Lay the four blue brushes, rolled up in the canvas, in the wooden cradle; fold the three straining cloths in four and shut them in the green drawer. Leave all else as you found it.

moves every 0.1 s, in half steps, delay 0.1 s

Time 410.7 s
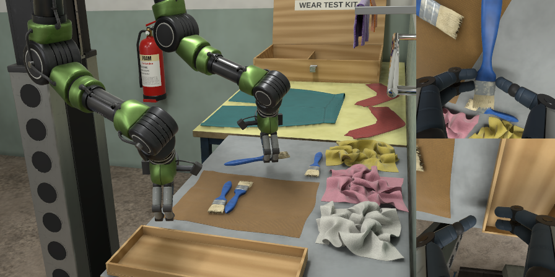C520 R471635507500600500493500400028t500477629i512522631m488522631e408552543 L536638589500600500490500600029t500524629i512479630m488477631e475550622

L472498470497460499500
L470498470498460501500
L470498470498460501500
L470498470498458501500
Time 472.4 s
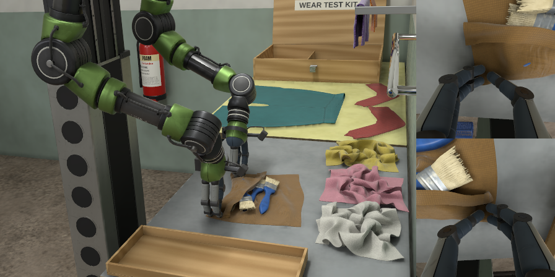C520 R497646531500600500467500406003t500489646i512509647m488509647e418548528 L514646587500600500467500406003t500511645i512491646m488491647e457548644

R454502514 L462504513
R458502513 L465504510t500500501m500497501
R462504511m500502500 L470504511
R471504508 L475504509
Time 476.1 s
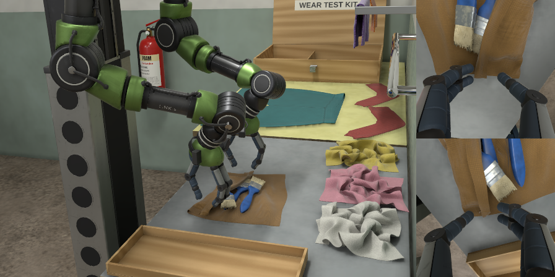C520 R494638534500600500583500444040t500471646i512528647m488528647e428551523 L520639586500600499403500523040t500529645i512472646m488472647e475552635

R504502499500484500500
L502500499500508500500
hold
R498500501
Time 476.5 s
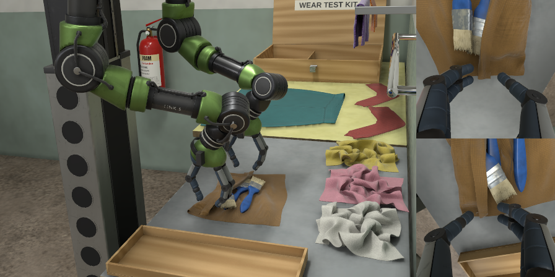C520 R495639534500600501587501451040t500471646i512528647m488528647e430551522 L521639586500600500405500533040t500529645i512472646m488472647e477553633

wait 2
R497502499t500501500i500499500m500499500 L498502501
R495504498t500505499i500496499m500496499 L498506501
R492508494t500503500i500497500m500497500 L497510503
R489510493t500505499i500496499m500496499 L498512505
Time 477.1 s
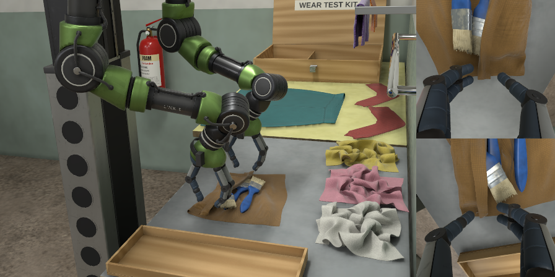C520 R495639534500600500587501451036t500473645i512526646m488526646e430551522 L521639586500600500405500533040t500529645i512472646m488472647e477553633

R487512494t500499500i500501500m500501500 L498514505
R487512494t500499500i500500501m500500501 L498514505
R489512493i500501501m500501501 L497514503
R491514493 L497514503
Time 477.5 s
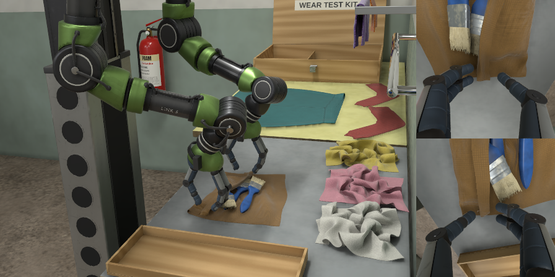C520 R493641532499600500587501451034t500474645i512525647m488525647e430551523 L521642587500600500405500533040t500529645i512472646m488472647e477553633

R492516496 L497514503
R495516498 L499514503
R497516499 L498514501
R497514499 L498512501
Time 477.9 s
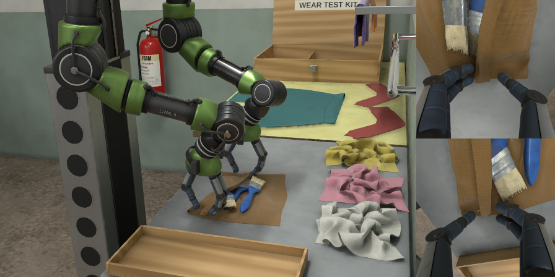C520 R492644532500600500587501451034t500474645i512525647m488525647e430551523 L521644587500600500405500533040t500529645i512472646m488472647e477553632

R498512501 L498510501
R498508501 L498508501
hold
R498502501
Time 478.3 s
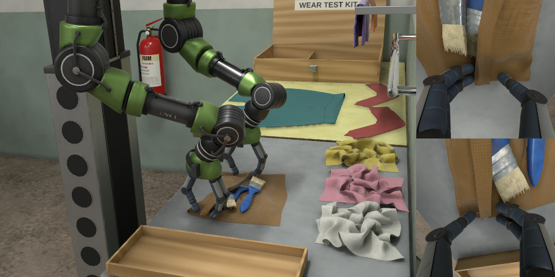C520 R492646532500600500587501451034t500474645i512525647m488525647e430551523 L520646587500600500405500533040t500529645i512472646m488472647e478553632

L500500500
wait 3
R501500502t500503501i500495500m500495500 Lt500496500i500504500m500504500
R502500506t500504501i500494500m500494500 Lt500495500i500505500m500505500
Rt500505500i500494500m500494500 Lt500495500i500505500m500505500
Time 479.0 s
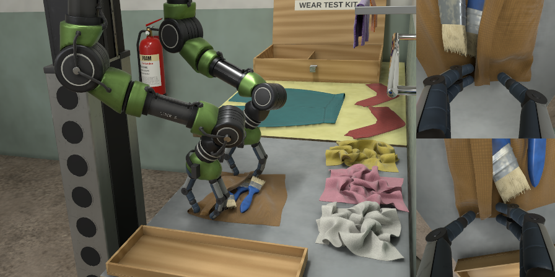C520 R492646532500600500587501451033t500474645i512524647m488524647e431552523 L521646587500600500405500533039t500529645i512472646m488472647e478553632

Rt500506500i500494500m500494500 Lt500495500i500505500m500505500
Rt500506500i500494500m500494500 Lt500495500i500505500m500505500
Rt500506500i500494500m500494500 Lt500495500i500505500m500505500
Rt500506500i500494500m500494500 Lt500495500i500505500m500505500
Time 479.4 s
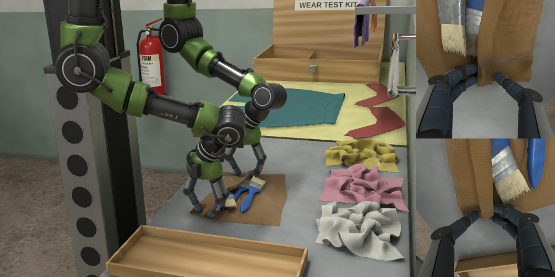C520 R492646532499600500587501451019t500481646i512517647m488517647e431552523 L521646587500600500405500533026t500522645i512479646m488479647e478553632

Rt500506500i500494500m500494500 Lt500495500i500505500m500505500
Rt500506500i500494500m500494500 Lt500495500i500505500m500505500
Rt500506500i500494500m500494500 Lt500495500i500505500m500505500
Rt500506499i500494499m500494499 Lt500495500i500505500m500505500
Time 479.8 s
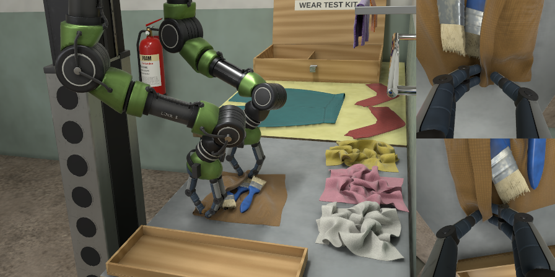C520 R492646532500600500587501451005t500488646i512510647m488510647e431552523 L521646587500600500405500533014t500516645i512484647m488485647e478553632

Rt500506499i500493499m500493499 Lt500495500i500505500m500505500
Rt500506500i500494500m500494500 Lt500495500i500505500m500505500
Ri500494500m500494500 Lt500495500i500505500m500505500
Rt500507497i500494497m500495497 Lt500495500i500505500m500505500
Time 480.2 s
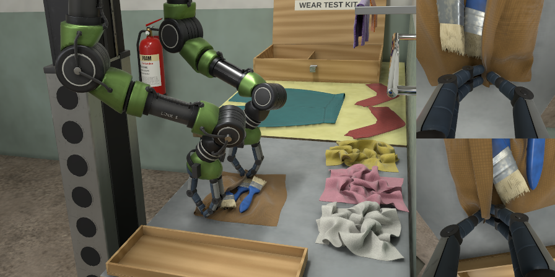C520 R492646532500600500587501451000t500492646i512506648m488505647e431552523 L521646587500600500405500533003t500510646i512490647m488490647e478553632

Rt500517491i500485493m500487493 Lt500495500i500505500m500506500
Rt500524486i500479489m500481490 Lt500494500i500506500m500506500
Rt500525486i500478489m500480490 Lt500496499i500507499m500507499
Lt500493497i500506498m500507497
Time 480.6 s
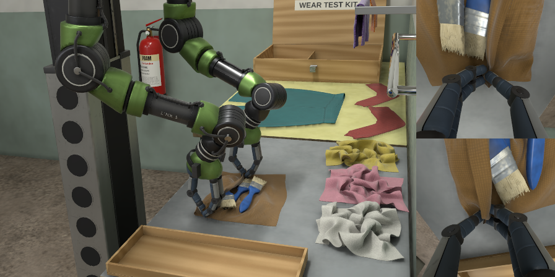C520 R492646532500600500587501451000t500493646i512505648m488503647e431552523 L521646587500600500405500533000t500507647i512493648m488493648e478553632

Lt500483491i500513493m500514493
Lt500476486i500519490m500520490
Lt500475485i500520489m500521489
hold
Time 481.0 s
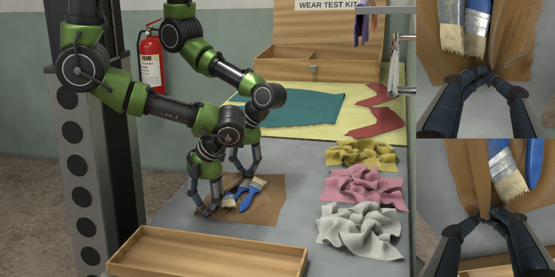C520 R492646532500600500587501451000t500493646i512505648m488503647e431552523 L521646587500600500405500533000t500506646i512495647m488495648e478553632

Li500519490
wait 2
R498500501
R498496501 L498498501
R498492501 L498492501
R496486501 L496486501
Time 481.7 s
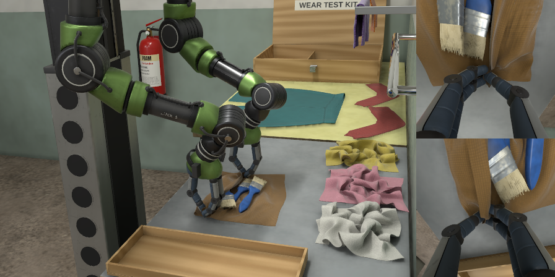C520 R492646532500600500587501451000t500494646i512505648m488502647e431552523 L521646587500600500405500533000t500505646i512495647m488495648e478553632

R494480502 L494480502
R492474503 L491474503
R491470503 L489470506
R489470504 L489470504
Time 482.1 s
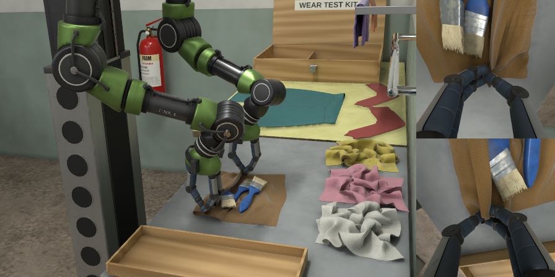C520 R492643532500600500587501451000t500494646i512505648m488501647e429551523 L520643587500600500405500533000t500505646i512495647m488495648e477553633

R487472505 L489472504
L491482503
R494490502
hold
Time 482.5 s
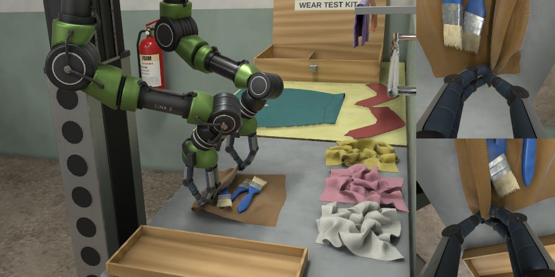C520 R490639533500600500587500451000t500494646i512505648m488501647e426551522 L518639588500600500405500533000t500505646i512495647m488495648e474552635

hold
hold
hold
R496498501500498500500 L494494502
R492496503 L487490505
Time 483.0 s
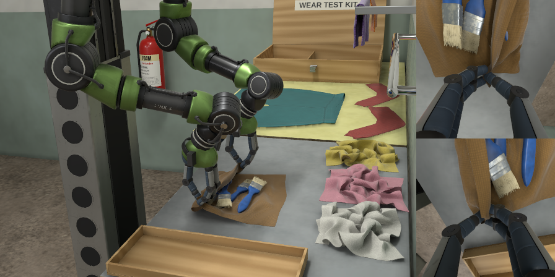C520 R490639533500600500587501451000t500494646i512505648m488501647e426550522 L518639588500600500405500533000t500505646i512495647m488495648e474552635

R487492505500494500500 L479482505500498500500
R482490504500492500500 L473480507
R479490505500490500500 L469476509500496500500
R477492506500490500500 L465478510
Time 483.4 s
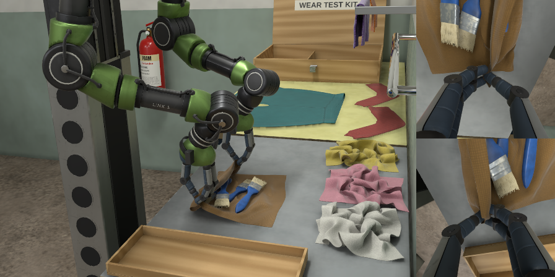C520 R488638533499600500589501454000t500494646i512505648m488501647e424550522 L515636589500600500405500532000t500505646i512495647m488495648e472552637

R477492506499490498500 L463480509500496500500
R475494507499490498500 L463484509500496500500
R474496505500490500500 L461490509500496500500
R474498505500490500500 L461494509498496501500
